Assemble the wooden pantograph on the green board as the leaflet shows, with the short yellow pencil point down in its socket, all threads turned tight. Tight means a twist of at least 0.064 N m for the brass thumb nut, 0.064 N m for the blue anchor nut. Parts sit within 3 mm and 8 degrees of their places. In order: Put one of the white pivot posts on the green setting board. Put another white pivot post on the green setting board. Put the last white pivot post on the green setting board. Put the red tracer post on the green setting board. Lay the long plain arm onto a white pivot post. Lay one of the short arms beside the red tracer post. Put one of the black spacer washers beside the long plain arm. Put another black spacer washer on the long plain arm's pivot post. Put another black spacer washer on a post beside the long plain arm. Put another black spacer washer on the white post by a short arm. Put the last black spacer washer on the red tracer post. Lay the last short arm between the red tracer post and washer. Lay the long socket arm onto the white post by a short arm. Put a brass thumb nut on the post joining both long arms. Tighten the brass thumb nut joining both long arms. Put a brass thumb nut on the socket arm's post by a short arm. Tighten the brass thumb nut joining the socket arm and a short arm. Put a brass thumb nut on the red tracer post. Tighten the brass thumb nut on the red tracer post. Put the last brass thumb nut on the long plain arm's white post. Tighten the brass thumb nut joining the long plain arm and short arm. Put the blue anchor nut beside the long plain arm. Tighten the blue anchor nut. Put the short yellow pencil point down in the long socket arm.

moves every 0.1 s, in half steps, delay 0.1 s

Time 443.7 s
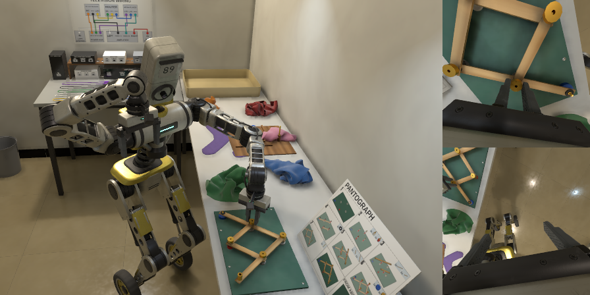C531 R443649491500600500430500429110e380628494 L540740514500600499420501560024e540686586

L500508500500612500500
L500508500500616500500
L500508500500618500500
L500508500500618500500
L502508501500618500500
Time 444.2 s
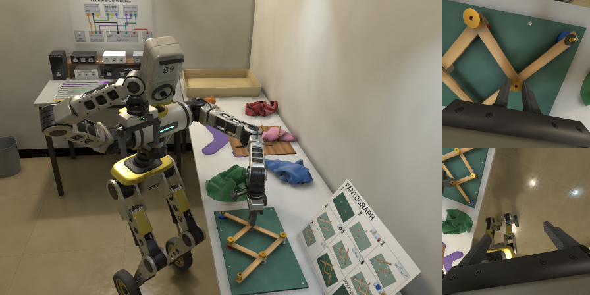C531 R443649491500600500430500429110e380628494 L540740514500600499511501599024e540684586

L502508501500618500500
L502508501501616498500
L500508500501616498500
L500508500500618500500
L500508500500618500500
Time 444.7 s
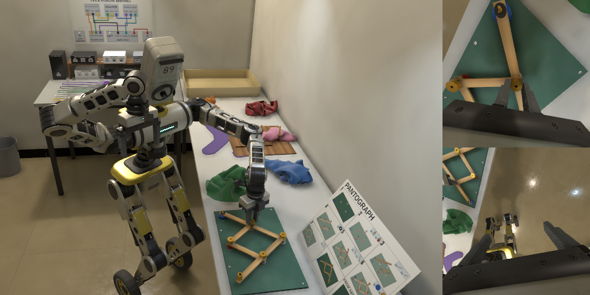C531 R443649491500600500430500429110e380628494 L540740514500600500588500548024e540683586

L502508501500618500500
L502508501500618500500
L502508501500618500500
L500508500500618500500
L500508500500618500500
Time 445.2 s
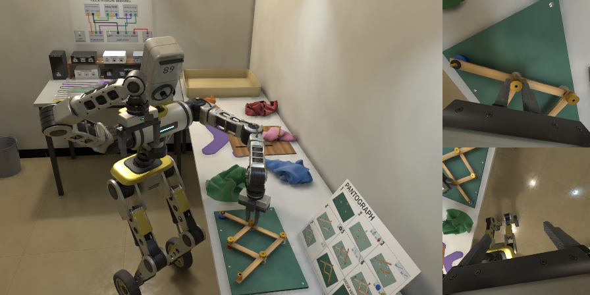C531 R443649491500600500430500429110e380628494 L540740514500600500578500437024e540682586

L500508500500616500500
L500508500500616500500
L500508500500618500500
L500508500502618501500
L500508500500618500500
